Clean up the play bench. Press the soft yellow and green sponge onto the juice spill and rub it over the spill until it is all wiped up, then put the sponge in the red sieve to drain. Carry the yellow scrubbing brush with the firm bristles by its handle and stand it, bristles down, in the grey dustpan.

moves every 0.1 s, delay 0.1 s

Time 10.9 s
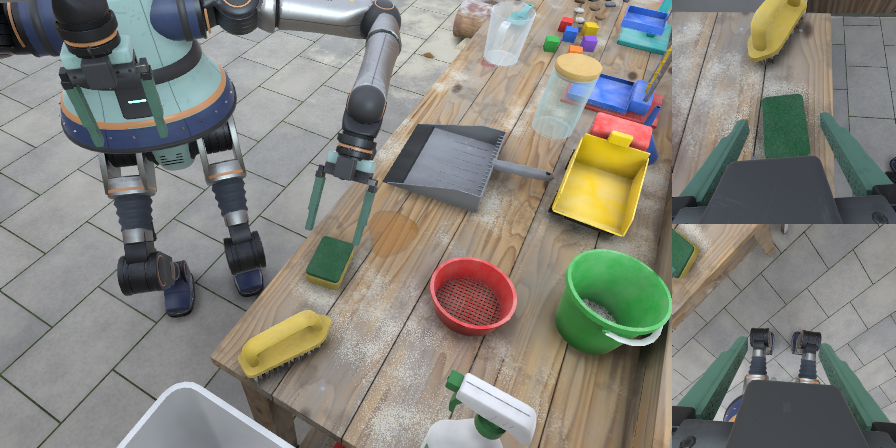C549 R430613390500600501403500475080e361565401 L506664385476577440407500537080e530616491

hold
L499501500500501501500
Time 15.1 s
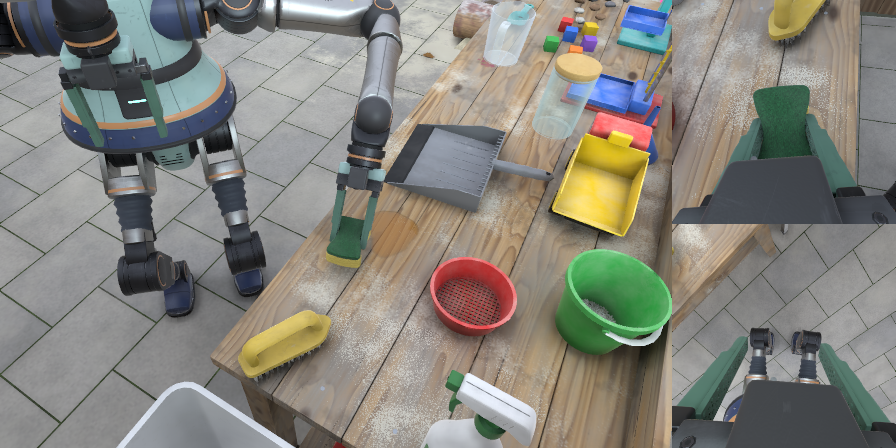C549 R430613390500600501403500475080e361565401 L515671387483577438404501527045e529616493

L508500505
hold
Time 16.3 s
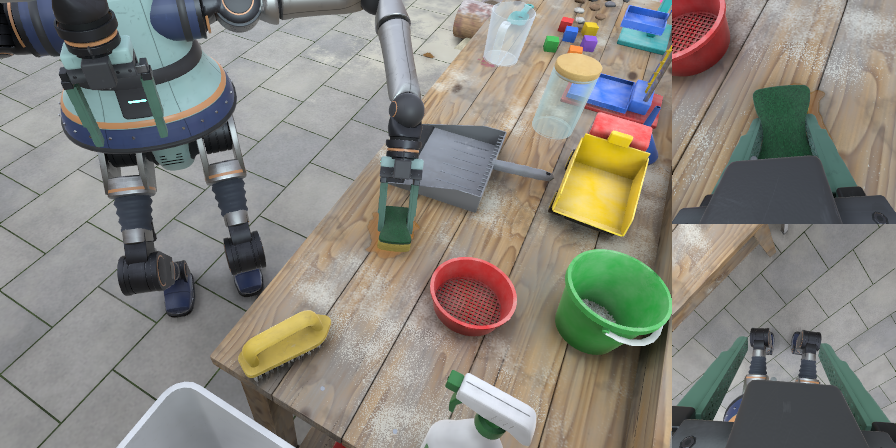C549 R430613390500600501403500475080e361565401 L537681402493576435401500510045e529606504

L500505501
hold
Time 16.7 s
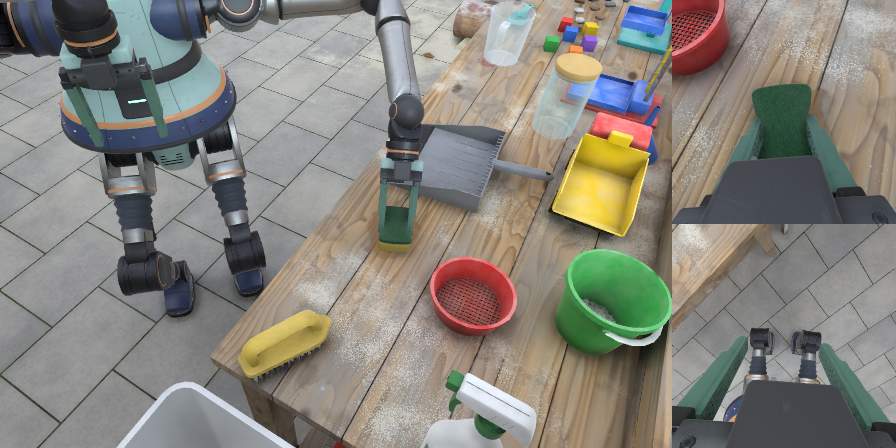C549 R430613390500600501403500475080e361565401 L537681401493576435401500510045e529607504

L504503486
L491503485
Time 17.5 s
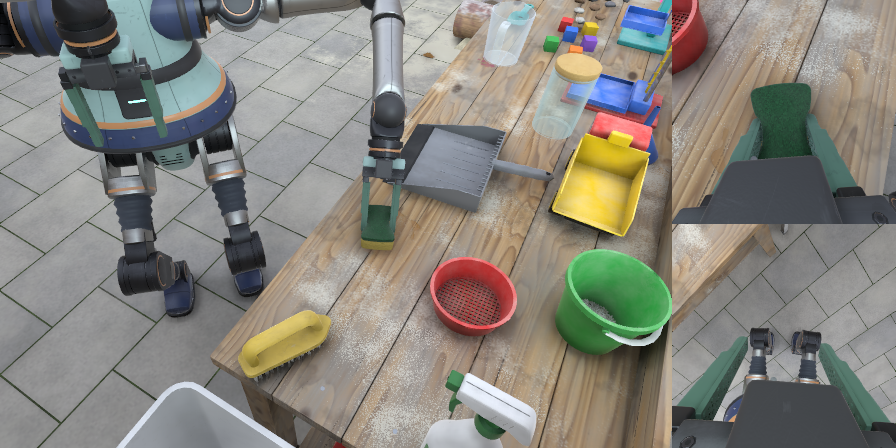C549 R430612390500600501403500475080e361565401 L529681404494576435401500510045e528605505

L532503512
L537502499
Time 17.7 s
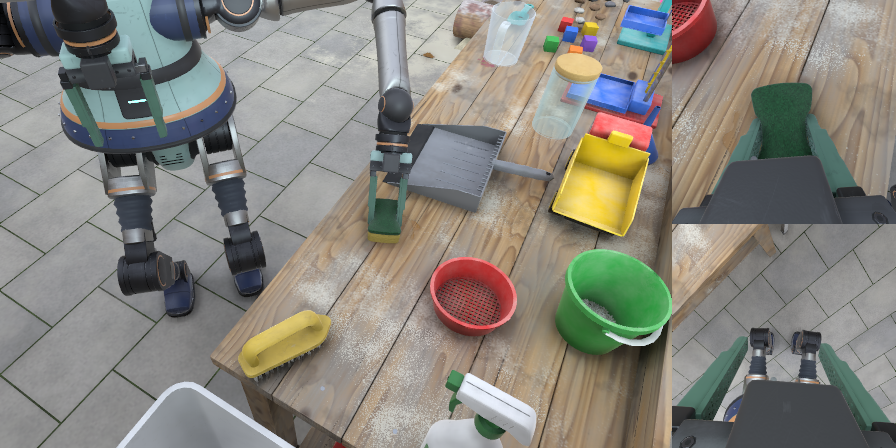C549 R430612390500600501403501475080e361565401 L534682408493576435401500510045e528601507

L535502488
L523503479
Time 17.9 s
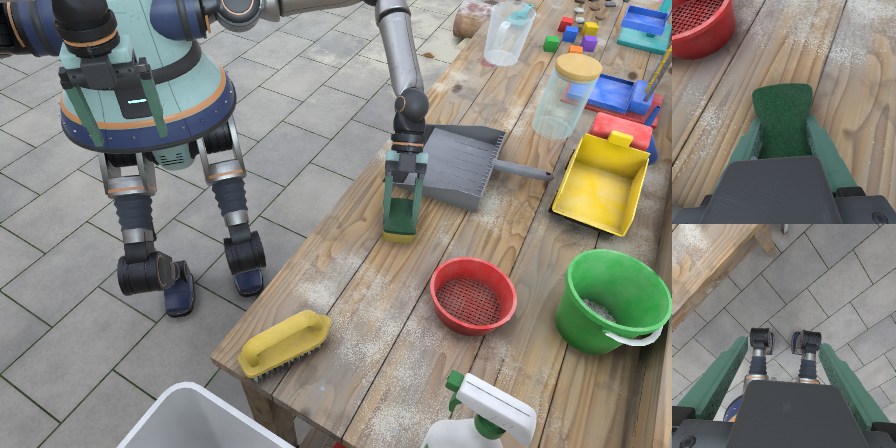C549 R430612390500600501403500475080e361565401 L542682407493576436401500510045e528603507

L510502473
L492502474
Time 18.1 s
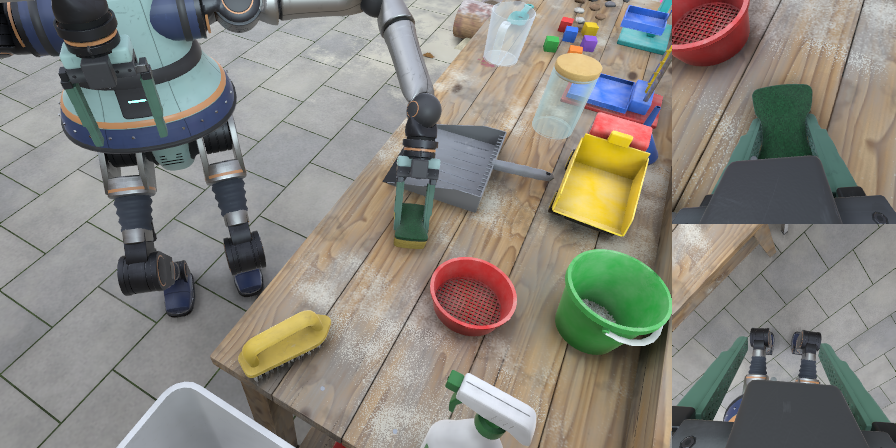C549 R430612390500600501403500475080e361565401 L546682402493576436401500510045e529607504

L478502478
L466502489
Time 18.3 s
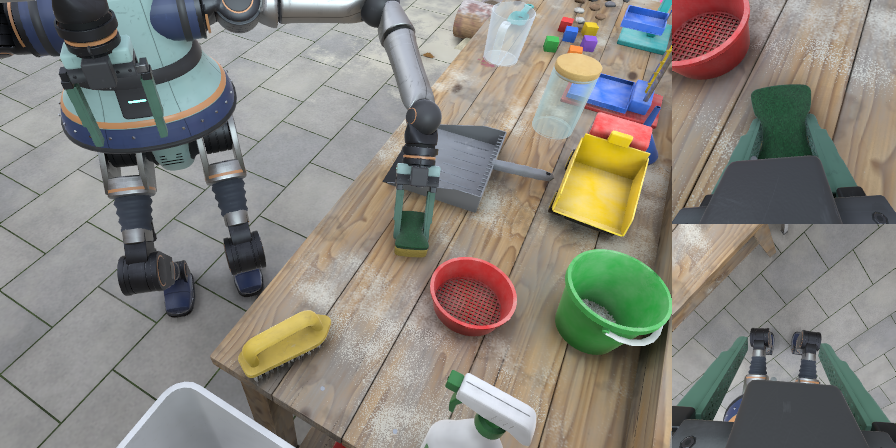C549 R430613390500600501403500475080e361565401 L544682397494576436401500510045e529611500

L461502501
L466502513
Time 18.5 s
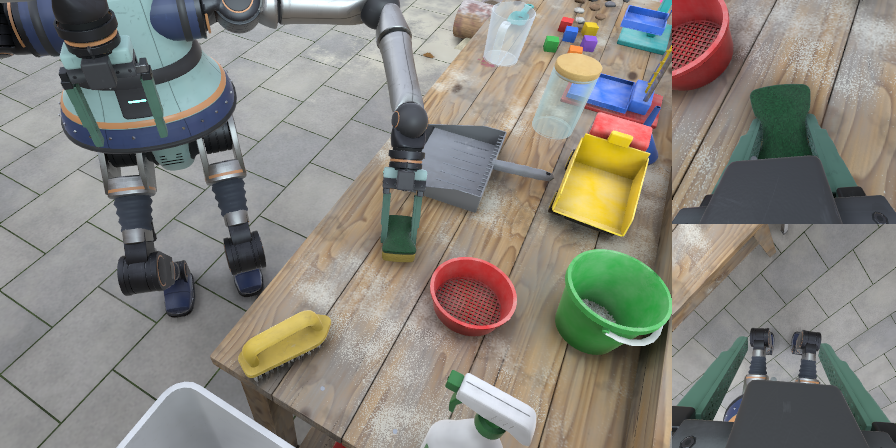C549 R430613390500600501403500475080e361565401 L536682395494576436401500510045e529612499

L475502522
L490503527
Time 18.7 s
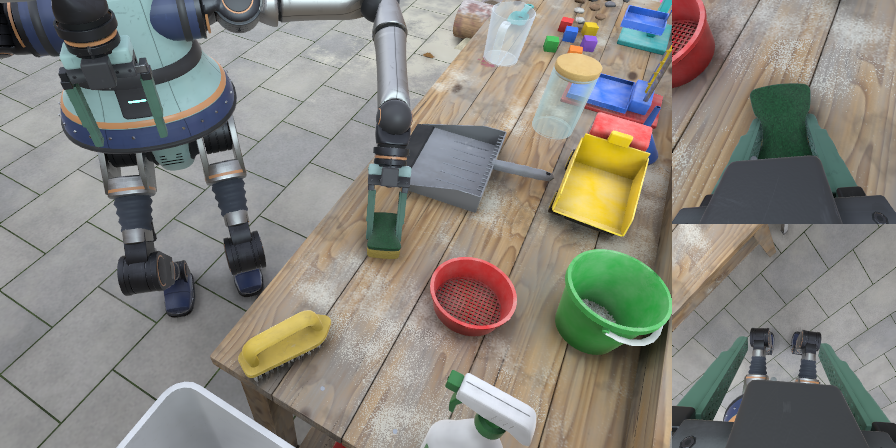C549 R430613390500600501403500475080e361565401 L530681398494576435401501510045e529609502

L505503528
L521503522
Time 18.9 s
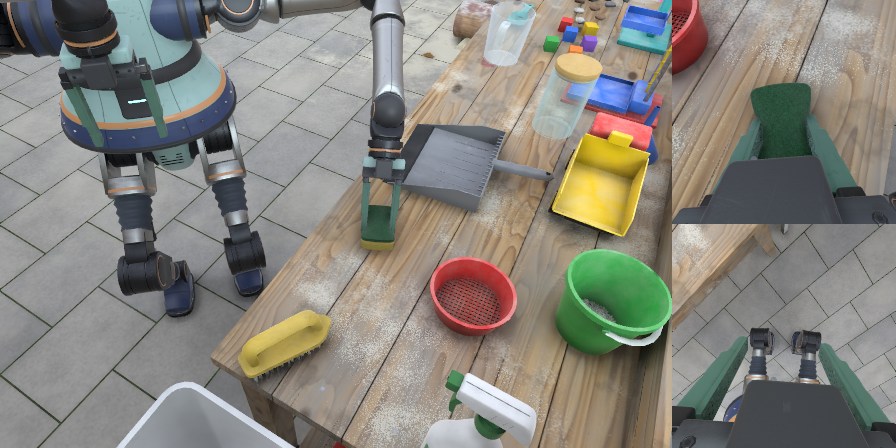C549 R430613390500600501403500475080e361565401 L529681404494576435401500510045e528605505

L532503512
L537502499
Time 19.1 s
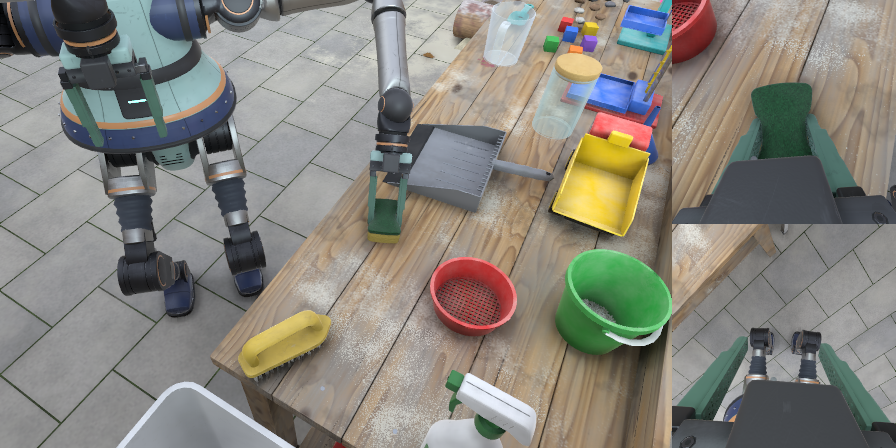C549 R430612390500600501403500475080e361565401 L534682408493576435401500510045e528602508

L534500490501499500500
L522489491501496500500
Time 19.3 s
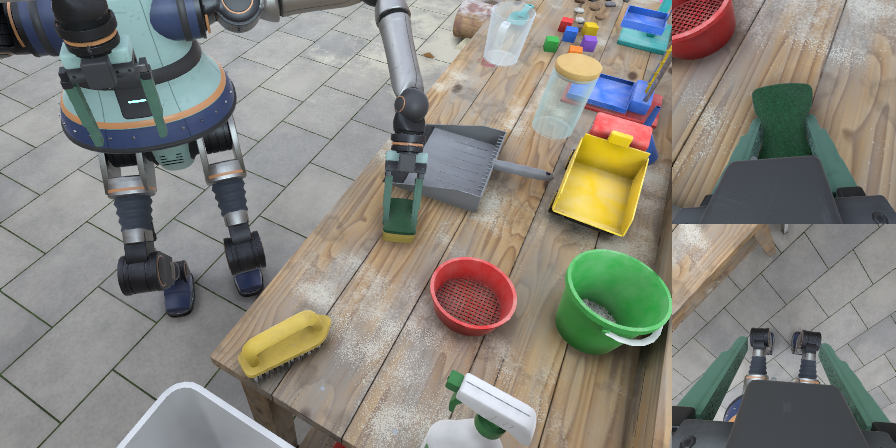C549 R430612390500600501403500475080e361565401 L542681407493576436401500510045e528603507

L510475495500493499500
L507463491500490499500
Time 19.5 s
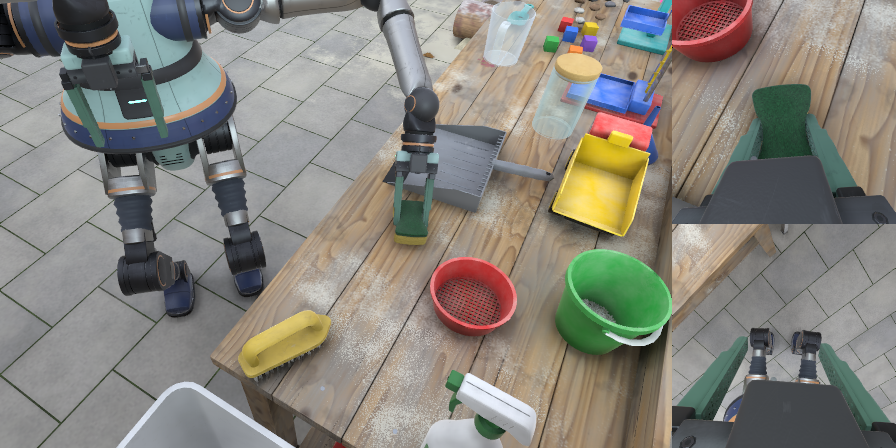C549 R430613390500600501403500475080e361565401 L546678405496577436400500506045e528605506

L510459483500488500500
L515469471500490500500
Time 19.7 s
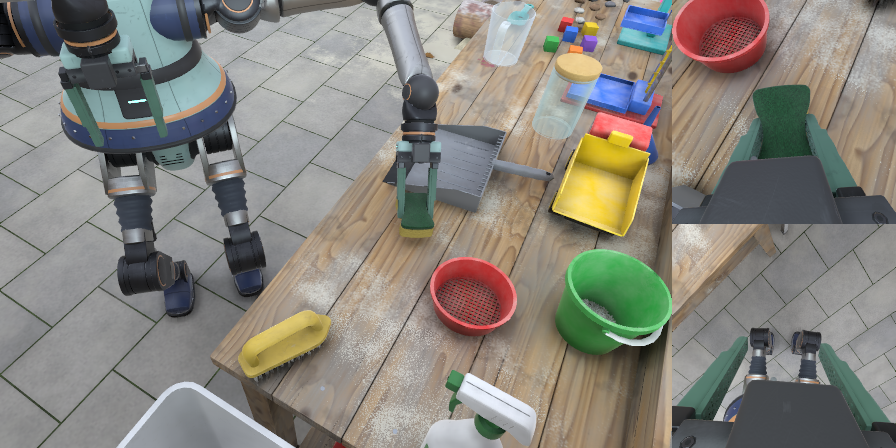C549 R430612390500600501403500475080e361565401 L547670403501576436400500498045e528602507

L519484461500493500500
L521494455500496500500e505533455
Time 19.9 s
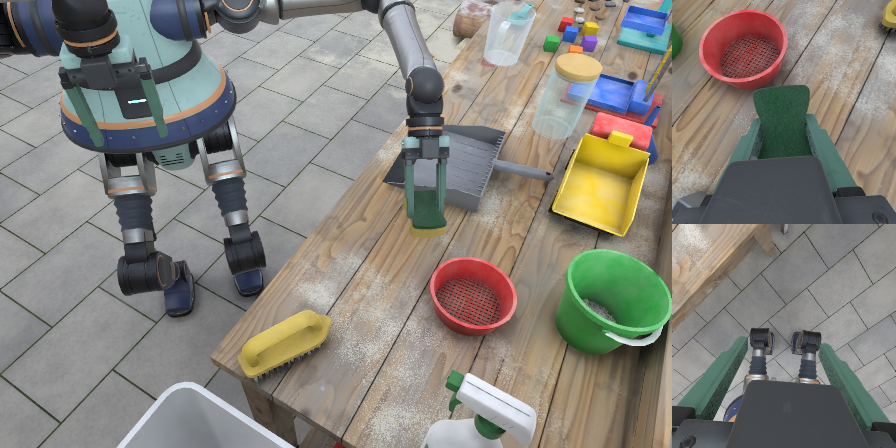C549 R430612390500600501403500475080e361565401 L551664396505576436400500492045e529605504

L521499453500497500500
L521500452500497499500
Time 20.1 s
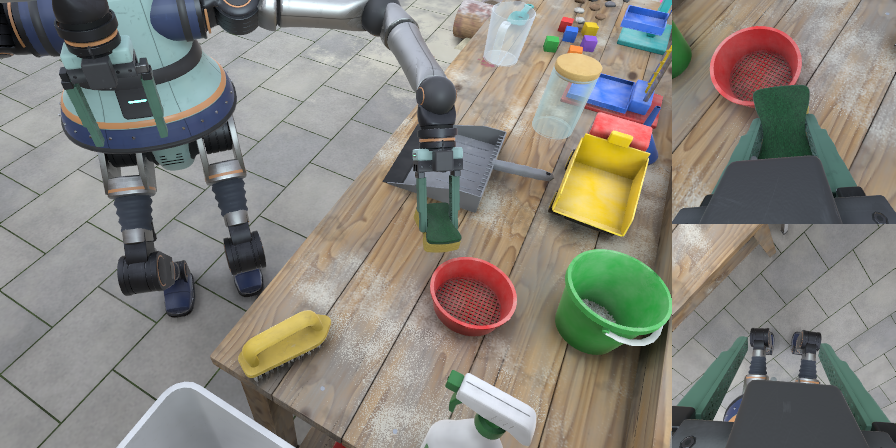C549 R430613390500600501403500475080e361565401 L556663386507577436401500489045e530613495

L520502455500497499500
L519501457499497499500
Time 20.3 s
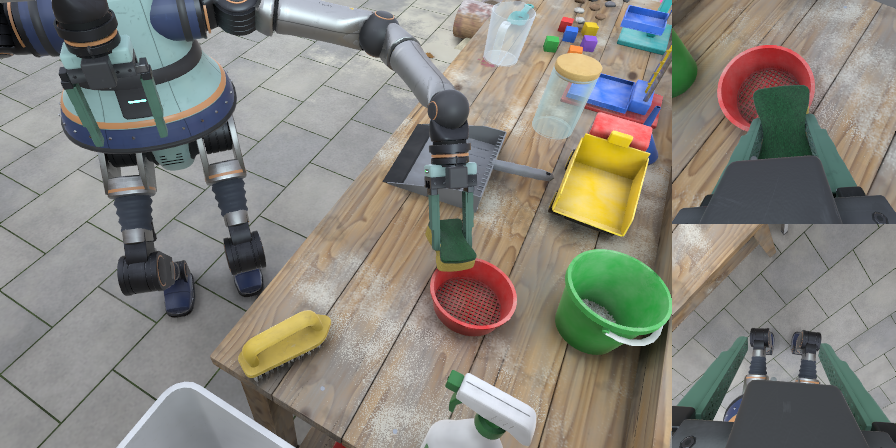C549 R430612390500600501403500475080e361565401 L560663376508577437401500487045e529618483

L517501462
L513501473500499499500
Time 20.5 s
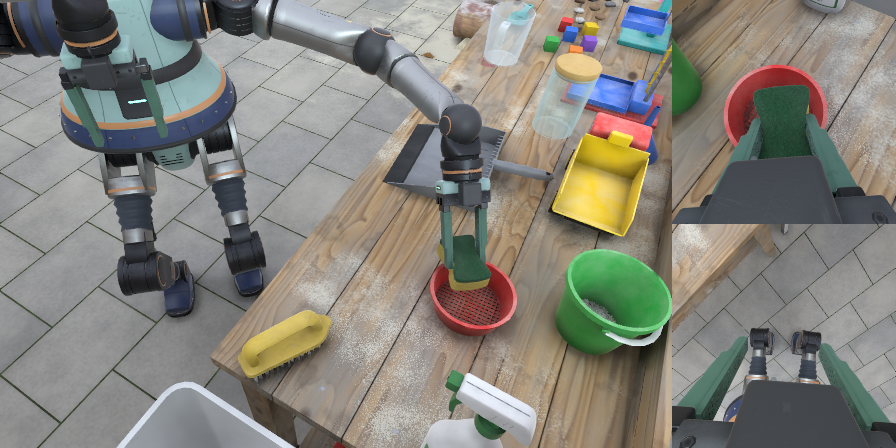C549 R430613390500600501403500475080e361565401 L564664367509577437401499485045e526621471

L508501483500499499500
L505500493
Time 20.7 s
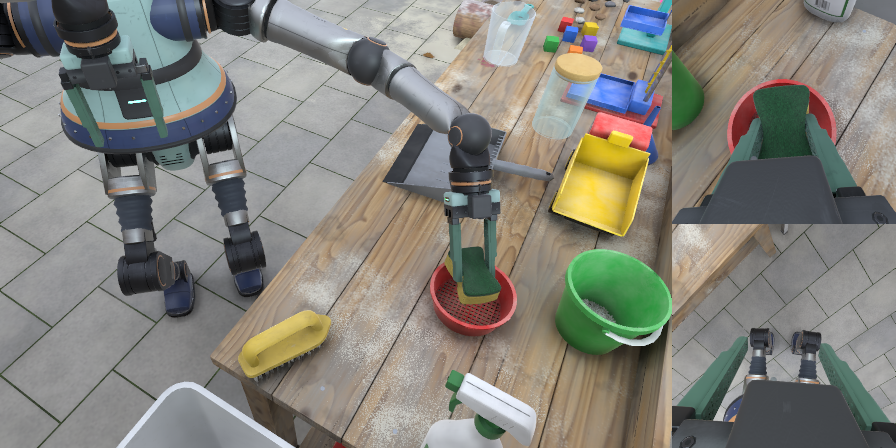C549 R430613390500600501403500475080e361565401 L566664362509577437401499485045e523621461

hold
L500500500
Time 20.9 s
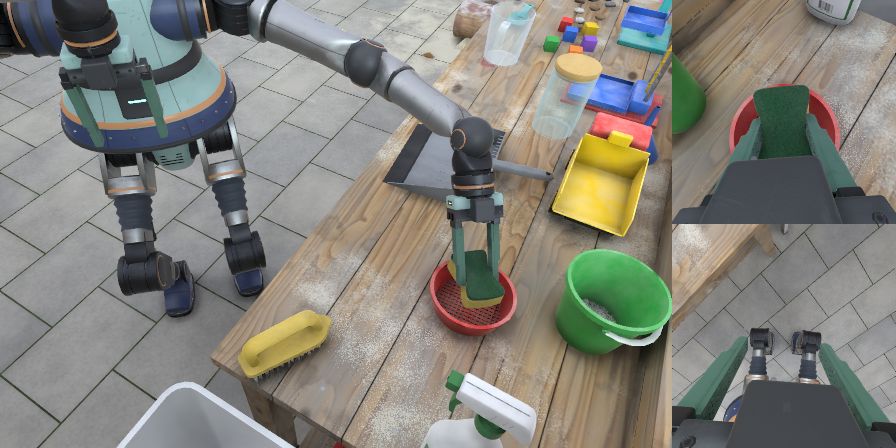C549 R430613390500600501403500475080e361565401 L567664361510577437401500484045e522621458

L500500500
L500501500
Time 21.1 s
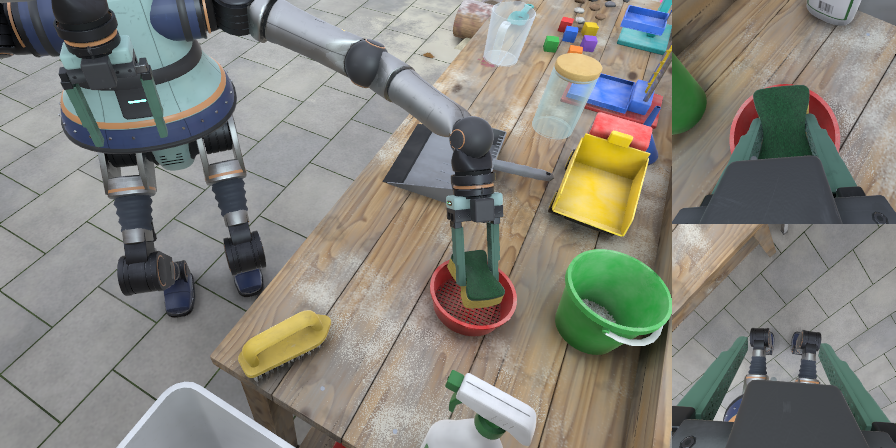C549 R430613390500600501403500475080e361565401 L567664360511577437401500484045e522621458

L501505499
L502512499
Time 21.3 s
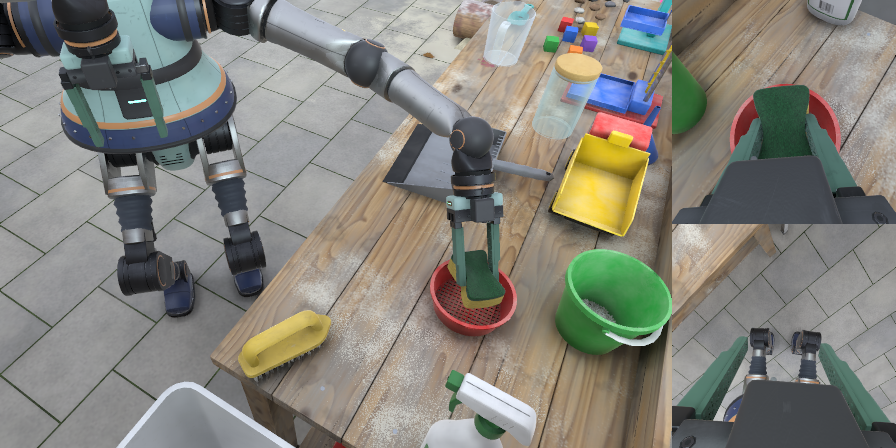C549 R430613390500600501403500475080e361565401 L567664360511577437401500484045e522621458

L502520499
L501525500
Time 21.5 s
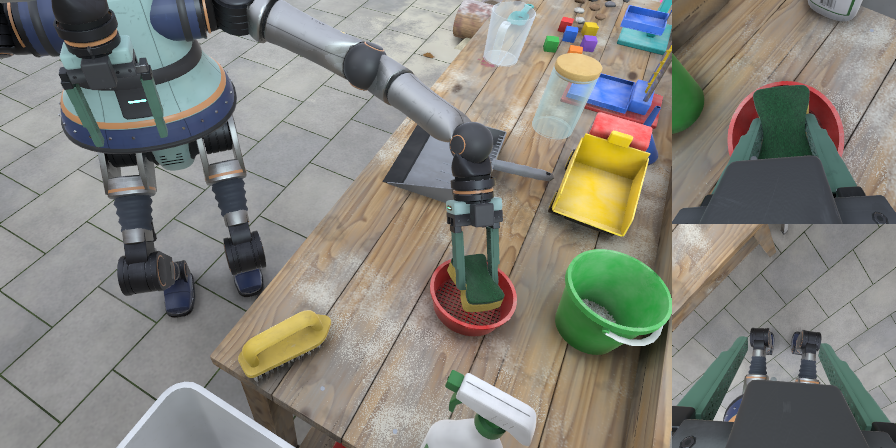C549 R430613390500600501403500475080e361565401 L568668360511577437401500484045e521622457

L500525500
L500522500
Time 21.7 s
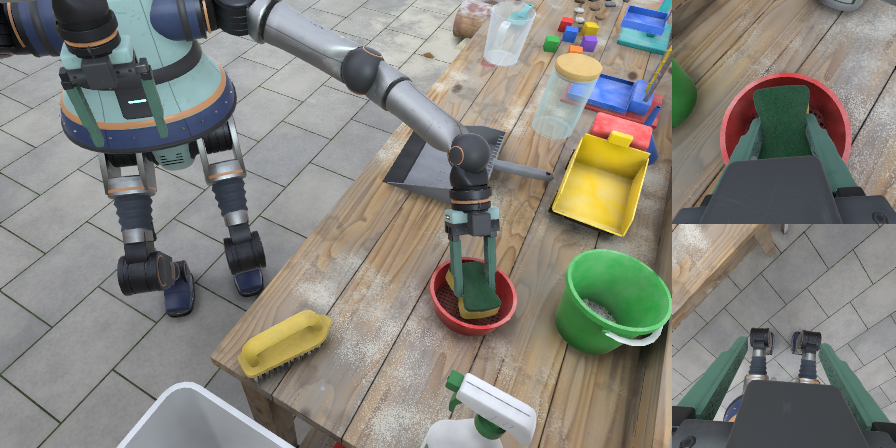C549 R430613390500600501403500475080e361565401 L568673360511577437401500484045e520624456

L500516500
L500510500
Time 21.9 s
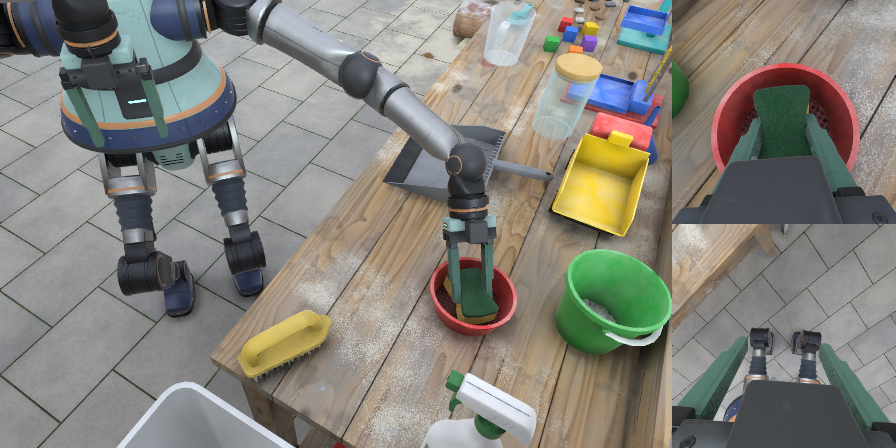C549 R430613390500600501403500475080e361565401 L568678360511577437401500484045e519626455

L500505500
hold
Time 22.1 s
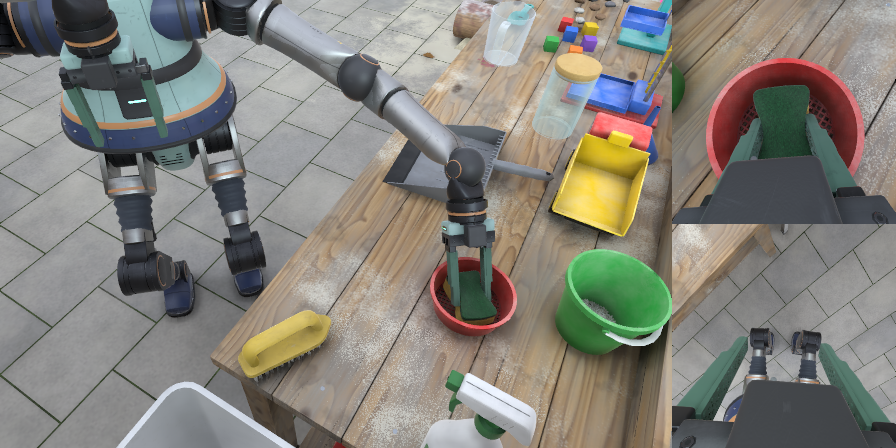C549 R430613390500600501403500475080e361565401 L568679360511577437401500484045e519627455

hold
L500500500500500500527
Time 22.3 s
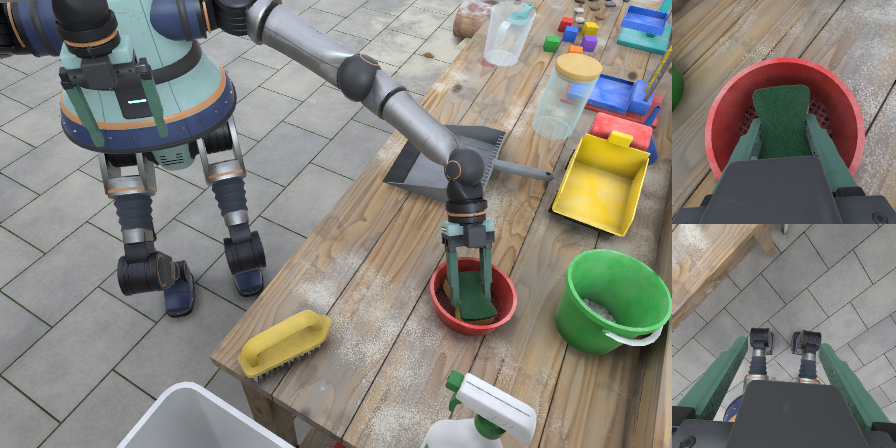C549 R430613390500600501403500475080e361565401 L568680360511577437401500484045e519627455

hold
hold
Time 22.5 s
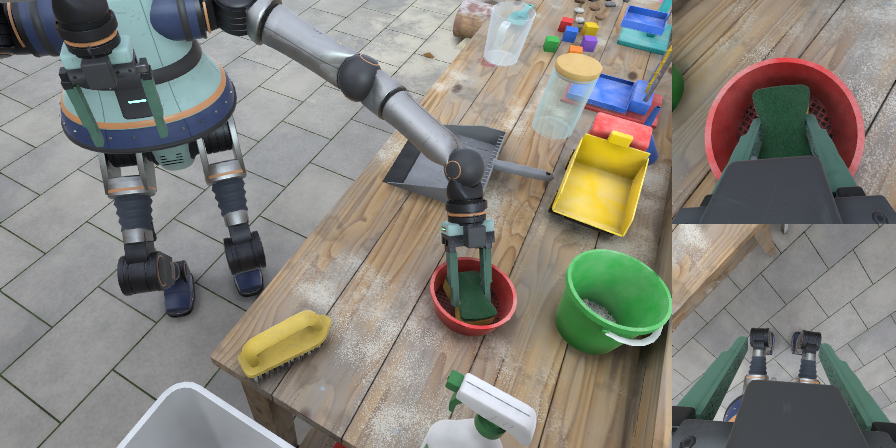C549 R430613390500600501403500475080e361565401 L568680360511577437401500484052e519627455

L500500500
hold
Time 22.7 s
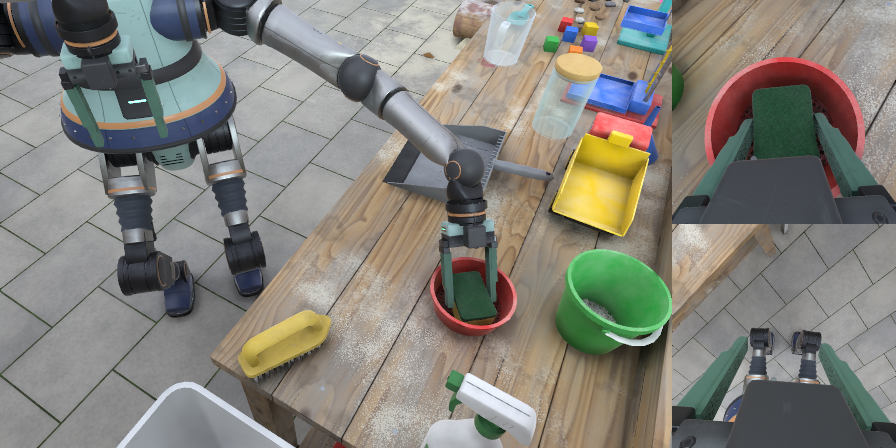C549 R430613390500600501403500475080e361565401 L568680360511577437401500484070e519627455

hold
L500499500
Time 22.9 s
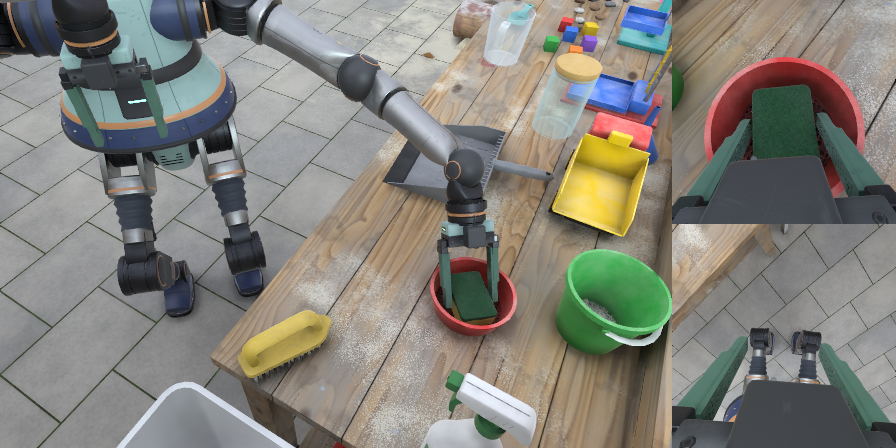C549 R430613390500600501403500475080e361565401 L568680360511577437401500484072e519627455

L500495502
L500489504
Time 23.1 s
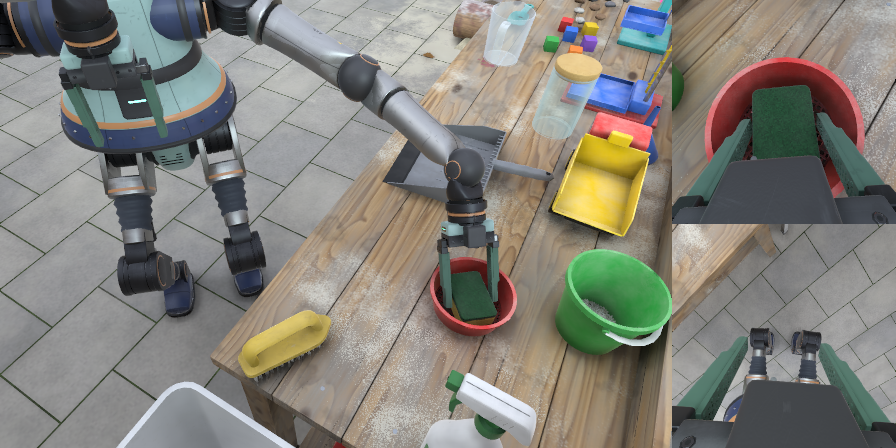C549 R430613390500600501403500475080e361565401 L568679360511577437401500484072e519627455

L499479507
L497469509e513488520
